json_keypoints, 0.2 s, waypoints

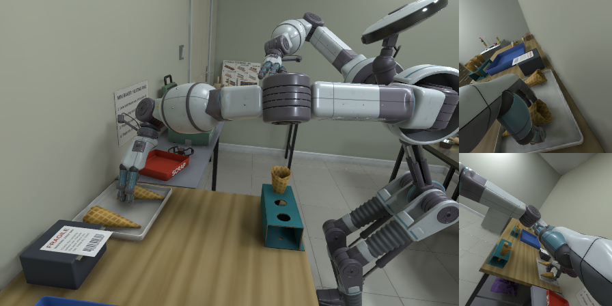R 540 23 316, 10 39 -92, 22 89 40, 35, tips 72 128 92, 38 177 119, 6 190 126. L 957 334 37, 15 2 -99, 12 -99 0, 63, tips 21 -16 153, 30 -100 155, 6 -100 154. Base. Camera 626 1049 494, 4 -92 -39, -99 -7 7
{"right": {"points": [528.3, -23.6, 426.4, 534.1, -1.8, 305.3, 546.2, 47.6, 327.4], "thumb": [72.1, 127.7, 92.1], "index": [37.6, 177.1, 119.4], "middle": [6.0, 190.0, 125.7]}, "left": {"points": [940.1, 331.9, 155.2, 962.5, 293.0, 36.4, 952.5, 375.6, 36.6], "thumb": [21.1, -16.3, 153.0], "index": [30.2, -99.5, 154.7], "middle": [6.0, -100.2, 154.2]}, "base": [0.0, 0.0, 0.000]}

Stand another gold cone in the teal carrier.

{"right": {"points": [528.5, -23.6, 426.3, 534.2, -1.9, 305.2, 546.4, 47.5, 327.4], "thumb": [72.5, 127.7, 92.2], "index": [37.7, 177.2, 119.3], "middle": [6.1, 189.6, 126.1]}, "left": {"points": [940.2, 331.8, 155.2, 961.7, 300.3, 36.4, 953.4, 368.1, 36.6], "thumb": [21.1, -25.3, 153.0], "index": [30.2, -91.5, 154.7], "middle": [6.0, -92.2, 154.2]}, "base": [0.0, 0.2, 0.000]}
